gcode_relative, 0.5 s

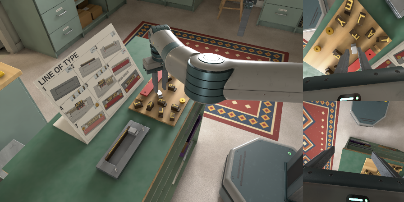R 425 -175 1095, 0 0 -100, 0 100 0, 128. L 692 128 908, 0 0 -100, 71 70 1, 29. Camera 450 789 1604, 27 -62 -74, -93 -37 -3

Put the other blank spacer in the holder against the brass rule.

T2 G91 G1 X1.4 Y2.0 Z-17.5 A-0.1 B0.5 C0.0 S28.7
